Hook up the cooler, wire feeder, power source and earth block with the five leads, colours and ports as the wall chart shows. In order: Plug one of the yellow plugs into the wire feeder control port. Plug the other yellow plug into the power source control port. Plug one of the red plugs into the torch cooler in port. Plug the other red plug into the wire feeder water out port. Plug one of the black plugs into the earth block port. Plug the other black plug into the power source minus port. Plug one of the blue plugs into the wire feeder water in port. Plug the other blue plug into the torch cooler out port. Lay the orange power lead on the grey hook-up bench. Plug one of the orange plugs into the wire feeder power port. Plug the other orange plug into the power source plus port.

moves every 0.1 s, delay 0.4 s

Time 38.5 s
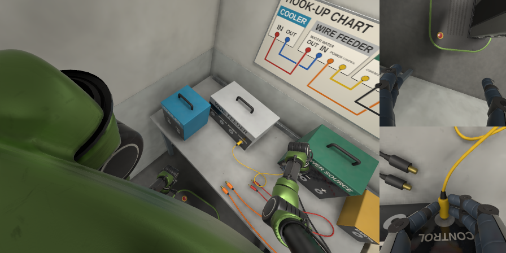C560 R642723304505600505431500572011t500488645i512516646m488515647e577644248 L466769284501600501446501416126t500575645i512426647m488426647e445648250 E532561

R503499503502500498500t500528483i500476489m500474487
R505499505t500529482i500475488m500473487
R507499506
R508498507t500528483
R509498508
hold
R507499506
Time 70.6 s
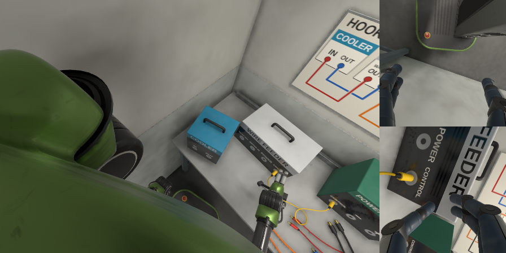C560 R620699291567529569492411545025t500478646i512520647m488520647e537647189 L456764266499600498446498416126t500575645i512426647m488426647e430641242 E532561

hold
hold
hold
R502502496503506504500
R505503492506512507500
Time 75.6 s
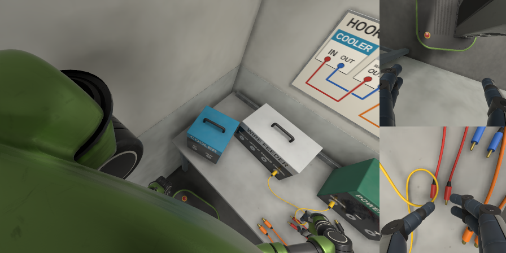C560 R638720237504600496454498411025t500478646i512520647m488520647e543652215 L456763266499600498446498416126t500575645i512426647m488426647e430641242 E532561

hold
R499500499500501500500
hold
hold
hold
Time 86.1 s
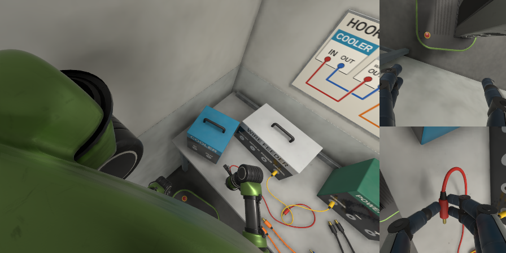C560 R558713292524593530575463555009t500489644i512515646m488514647e553652200 L456764266499600498446498416126t500575645i512426647m488426647e430641242 E532561

R473502512500476497500
R472502512500477498500
R472503512500476498500
R472503513500476498500
R472503513499476497500
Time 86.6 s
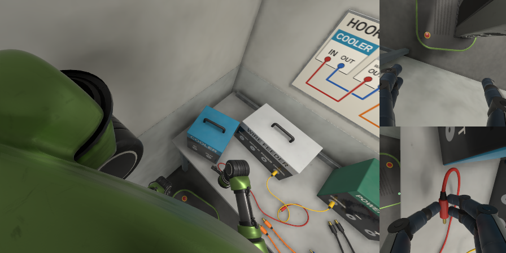C560 R547714298516592536550461577009t500489644i512515646m488514647e555652206 L456764266499600498446498416126t500575645i512426647m488426647e430641242 E532561

R471502513499477497500
R471502513499477497500
R471502513500477498500
R472503513499476498500
R472503513499476497500t500527485i500475488
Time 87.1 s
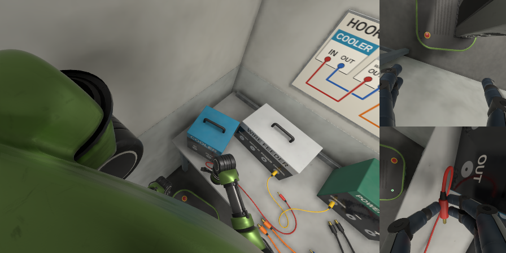C560 R536715303507592539522460589009t500489644i512515646m488514647e555653212 L456764266499600498446498416126t500575645i512426647m488426647e430641242 E532561

R472502514499476497500
R472502514499477497500
R472502514498477497500
R473502513498477497500
R473502513497477497500
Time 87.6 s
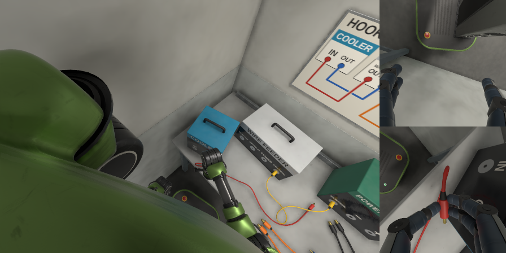C560 R523716309498592539489461591009t500489644i512515646m488514647e552653221 L456764266499600498446498416126t500575645i512426647m488426647e430641241 E532561

R474502512497477496500
R474502512496477496500
R476502511496477496500
R477502510495477495500
R480503509494478495500
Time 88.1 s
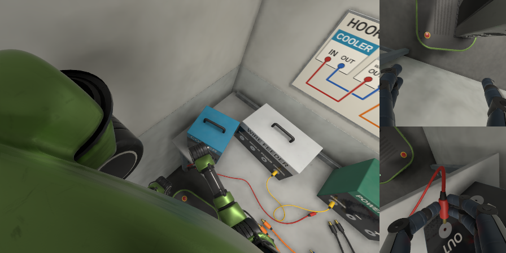C560 R511718315490594534457465583009t500489644i512515646m488514647e547651232 L456764266499600498446498416126t500575645i512426647m488426647e430641241 E532561

R482503509493479494500
R487505512492480494500
R494506515492482494500
R504507520494488496500
R512507522
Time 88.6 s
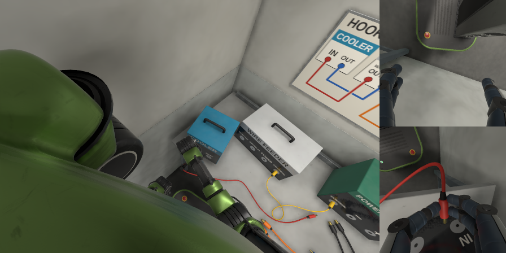C560 R501719319487597522429475566009t500489644i512515646m488514647e539648243 L456764266499600498446498416126t500575645i512426647m488426647e430641241 E532561

R512505516 L501500499
hold
L501500499501500500500
hold
R500499499501501500500
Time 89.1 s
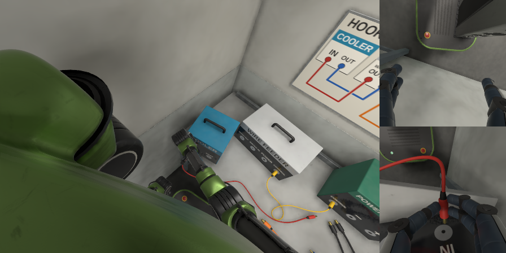C560 R501722326489599511416485553009t500489644i512515646m488514647e532641255 L456764266499600498446498416126t500575645i512426647m488426647e431641241 E532561

hold
hold
hold
hold
hold
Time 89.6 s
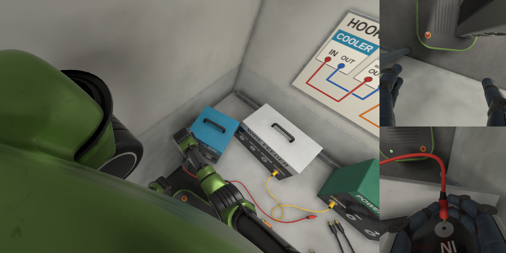C560 R502722328490599512417485553009t500489644i512515646m488514647e532641257 L456764266499600499446499416126t500575645i512426647m488426647e429641242 E532561

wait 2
R503500501500499500500
R505500503
R506501504t500526486m500472486
R506500504500499500500
R505500505
R505500505
R505500505
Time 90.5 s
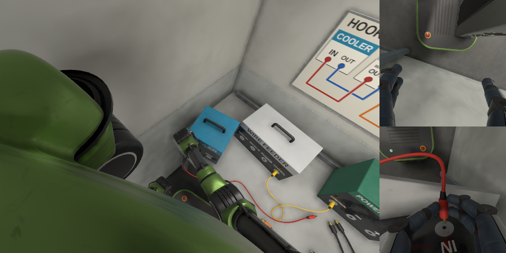C560 R503723328490599512416485553009t500489644i512515646m488514647e532641257 L456764266499600499446499416126t500575645i512426647m488426647e429641242 E532561

R505500505501500500500
R504499505
R504499505
R504499504
hold
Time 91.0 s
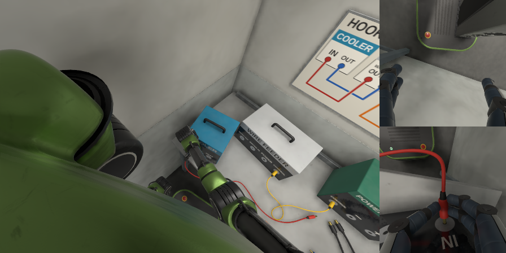C560 R505723331490599511416485552009t500489644i512515646m488514647e533639260 L456764266499600499446499416126t500575645i512426647m488426647e429641242 E532561

hold
hold
hold
hold
R502499502501500499500
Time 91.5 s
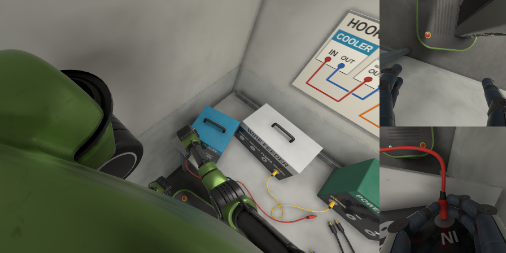C560 R506723332490599512416485552009t500489644i512515646m488514647e533639261 L456764266499600499446499416126t500575645i512426647m488426647e429641242 E532561

R503499504502500499500
R505499506
R506499508502500499500
R507499509
R507499510
R507499510
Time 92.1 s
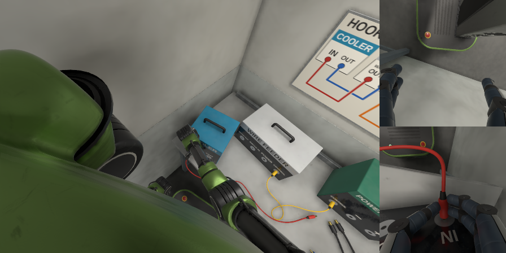C560 R506723333490599513415485551009t500489644i512515646m488514647e533639261 L456764266499600499446499416126t500575645i512426647m488426647e429641242 E532561

hold
Rt500528483i500477489m500474487
hold
R503499504
R501499501
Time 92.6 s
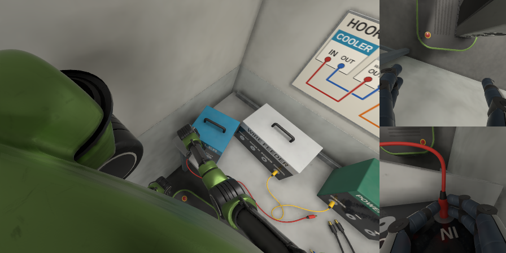C560 R508723335491599513415485551009t500489644i512515646m488514647e533638263 L457764266499600499446499416126t500575645i512426647m488426647e430641243 E532561

R500499499
R499499498
R499499498
hold
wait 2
R500499498
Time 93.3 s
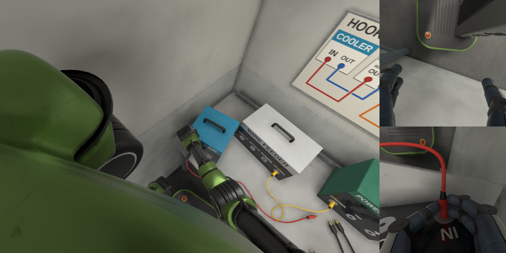C560 R507723333491599514415485551009t500489644i512515646m488514647e532639260 L456764266499600499446498416126t500575645i512426647m488426647e429641242 E532561

hold
R501500499
R501500500t500515493i500488495m500486494
Rt500499500i500499500m500499500
Rt500498500i500501500m500501500
Rt500498500i500502500m500503500
Rt500497500i500504500m500504500
Rt500497500i500504500m500504500
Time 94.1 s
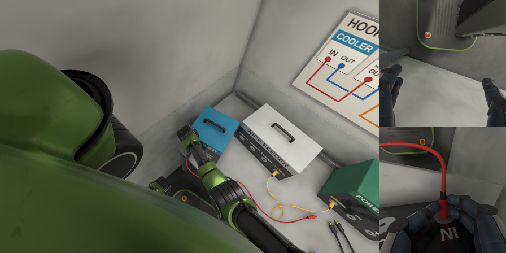C560 R507723334491599514415485551010t500488644i512516646m488515647e532639261 L456764266499600499446499416126t500575645i512426647m488426647e429641242 E532561

Rt500497500i500503500
Rt500497500i500501500
Rt500497501
Rt500497501m500501499
hold
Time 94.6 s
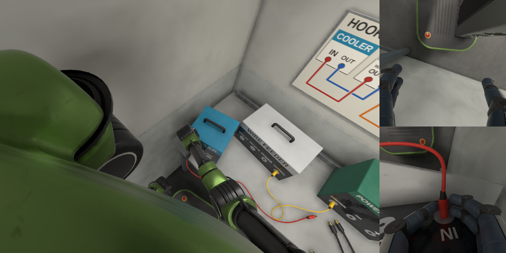C560 R507723334491599514415485551019t500484644i512520646m488519647e532639261 L456764266499600499446499416126t500575645i512426647m488426647e429641242 E532561

hold
R497485493t500499500
R493472486502500501500
R485465473507500504500
R483469461512501507500
R496477451514502509500
R517485447514503509500
R540493452510505506500
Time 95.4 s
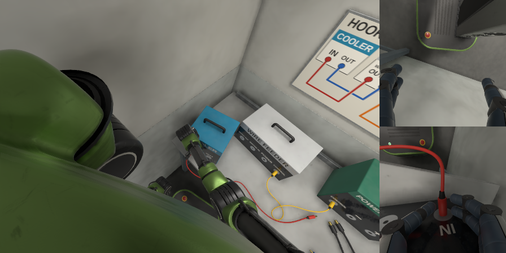C560 R505717331491598515415484551024t500479645i512520646m488521646e534642254 L456764266499600499446498416126t500575645i512426647m488426647e429641242 E532561

R554498459506507503500
R562501467503508500500
R564502470501508498500
R564502471500509497500
R564502471498509496500
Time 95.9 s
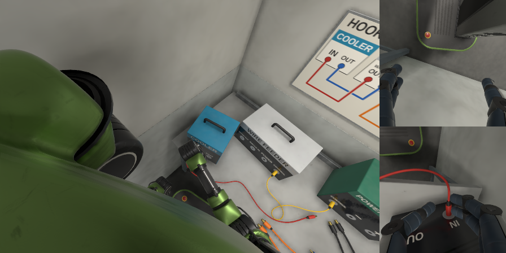C560 R507710315482593532419467549024t500479645i512520646m488521646e546651231 L456764266499600499446499416126t500575645i512426647m488426647e429641242 E532561

R564502471497510496500
R564502471496510495500
R564502472495511495500
R564502472494511495500
R564502473493511495500
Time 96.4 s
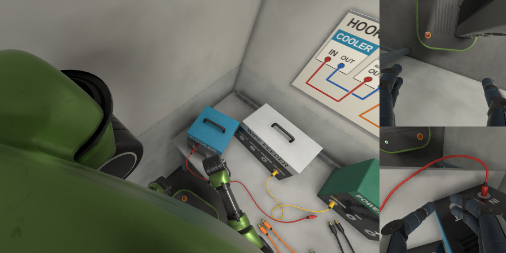C560 R534710302487593536426467558024t500479645i512520646m488521646e556653211 L456764266499600499446499416126t500575645i512426647m488426647e429641242 E532561

R564502473492512495500
R564502473491513496500
R564502472490513497500
R564502472490514498500
R565502473489514499500
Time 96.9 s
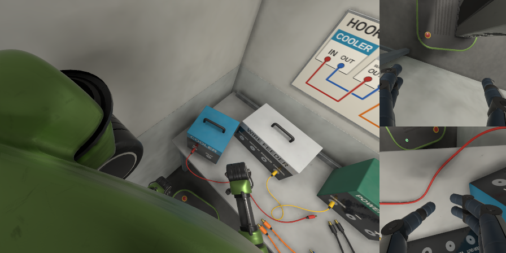C560 R564711289499596529435477572024t500479645i512520646m488521646e553651199 L456764266499600499446499416126t500575645i512426647m488426647e429641242 E532561

R565502473490514500500
R566502473491514500500
R566502473493513500500
R566502472495512499500
R565502472496510499500
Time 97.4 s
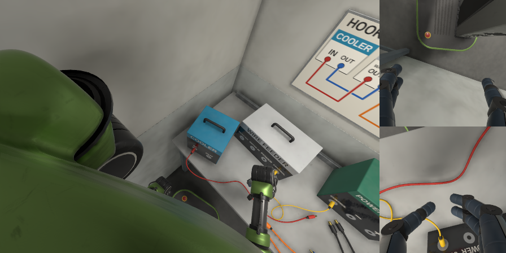C560 R588712278504599516448488585024t500479645i512520646m488521646e549652202 L456764266499600499446499416126t500575645i512426647m488426647e429641242 E532561

R565502472497510498500
R565502472498510498500
R566503472498510498500
R566505472498509499500
R565509473498509499500
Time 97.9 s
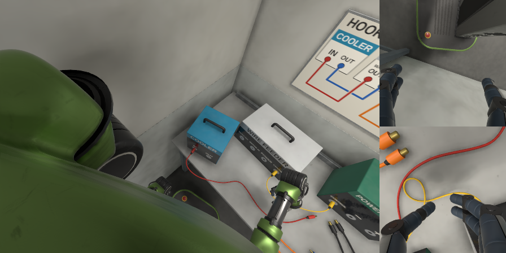C560 R615713266505600506464496593024t500479645i512520646m488521646e551653213 L456764266499600499446499416126t500575645i512426647m488426647e429641242 E532561

R562514474498509499500
R558518476498509498500
R549519479498507498500
R539517484
R523511490499502499500
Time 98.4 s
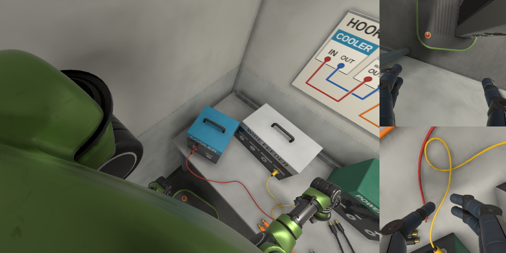C560 R645716252506600503479498598024t500479645i512520646m488521646e567652224 L456764266499600499446499416126t500575645i512426647m488426647e429641242 E532561

R511505495
hold
R500499500
hold
hold
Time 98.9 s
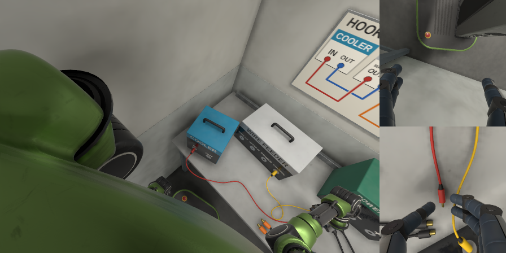C560 R662723245507600500487501599024t500479645i512520646m488521646e579649228 L456764266499600499446498416126t500575645i512426647m488426647e428641242 E532561

hold
hold
R499499500
R498499500
hold
hold
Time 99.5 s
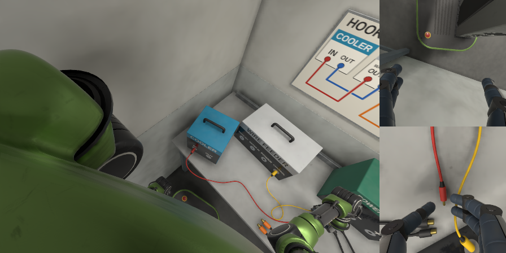C560 R663723245508600500487501599024t500479645i512520646m488521646e579649228 L456764266499600499446498416126t500575645i512426647m488426647e429641242 E532561

hold
R499507502499500501500
R499515504499499502500
R499522505499499503500
R499523504499499503500
R498520503
R499515502
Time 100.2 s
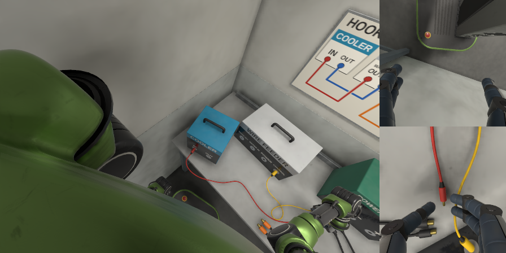C560 R662723245508600500487501599024t500479645i512520646m488521646e579649228 L456764266499600499446499416126t500575645i512426647m488426647e429641242 E532561

R498509503
R499504504
R499503501
R499505497m500500501
R499507495t500499501
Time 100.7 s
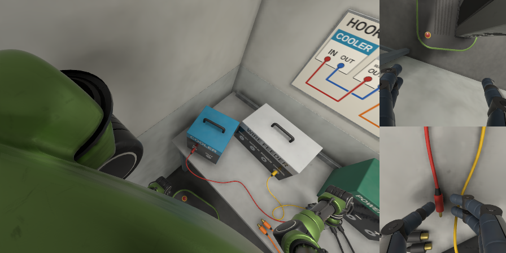C560 R662732247504600498486502599024t500479645i512520646m488520646e584647231 L456764266499600499446498416126t500575645i512426647m488426647e428641242 E532561

R499508496
R499507498
R500504499
hold
hold
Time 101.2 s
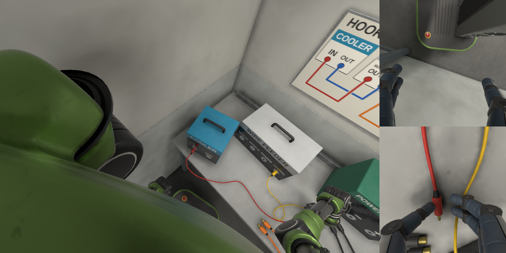C560 R662735247504600499486502599025t500478645i512520646m488520647e585646231 L456764266499600499446499416126t500575645i512426647m488426647e429641242 E532561

Rt500505500i500497501m500495500
Rt500506500i500496501m500494500
Rt500506500
Rt500506499i500495500m500494499
Rt500506500i500495500m500494500
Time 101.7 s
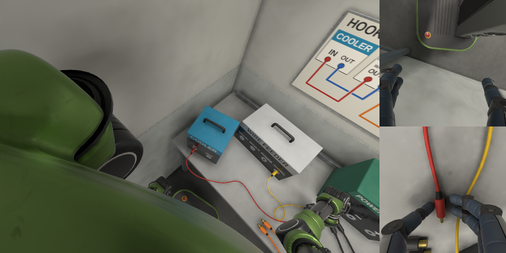C560 R663736247504600499486502599025t500478646i512520646m488520647e586646231 L456764266499600499446499416126t500575645i512426647m488426647e429641242 E532561

Rt500501500i500495500m500499500
Rt500501499i500501500m500499499
Rt500509496i500494498m500492497
Rt500517493i500489496m500486495
Rt500521490i500484494m500482493
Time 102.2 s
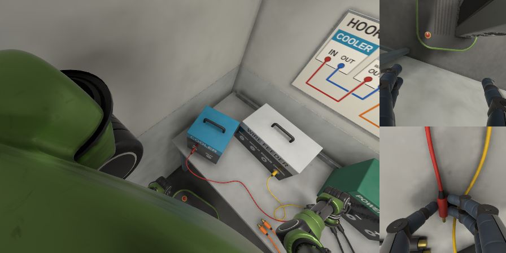C560 R663735247504600499486502599013t500485646i512515646m488514647e586646231 L456764266499600499446499416126t500575645i512426647m488426647e429641242 E532561

R499501499m500483493
R499494499
R499486499t500519491
R499475499
R499468499
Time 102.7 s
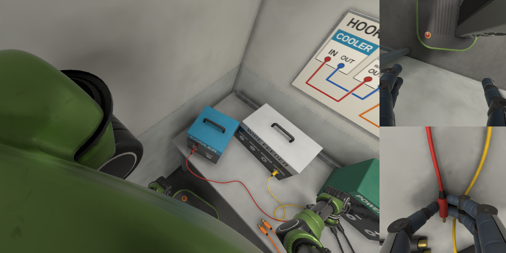C560 R663736247504600499486502599010t500487645i512514646m488514647e586646231 L456764266499600499446499416126t500575645i512426647m488426647e429641242 E532561

R499464500
R499465500
R499475500
hold
R499496499
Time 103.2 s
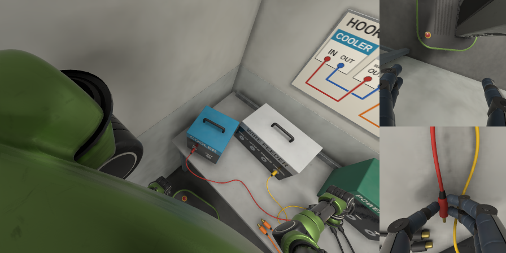C560 R662728246505600499486502599010t500487645i512514646m488514647e581648229 L456764266499600499446498416126t500575645i512426647m488426647e428641242 E532561

hold
hold
hold
R488492507502499500500t500526485i500479490m500477489
R477483514504497500500t500530482i500476488m500474487
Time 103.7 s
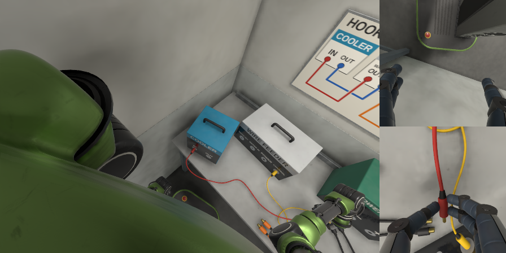C560 R662720246504600499486502599010t500487645i512514646m488514647e580648229 L456764266499600499446498416126t500575645i512426647m488426647e429641242 E532561

R463475522506495501500i500475488m500473487
R456469526507494501500
R451467529508493502500
R450466531508493502500
R450468533508492502500
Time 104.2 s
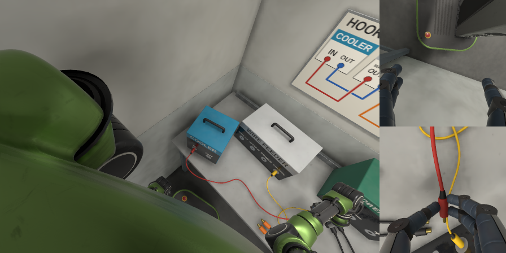C560 R656716250504600502483498599009t500488644i512514646m488514647e574650227 L456764266499600499446498416126t500575645i512426647m488426647e428641242 E532561

R450471535509492502500
R450475538510491502500
R451479541511491501500
R452484545511490500500
R453490548511490500500
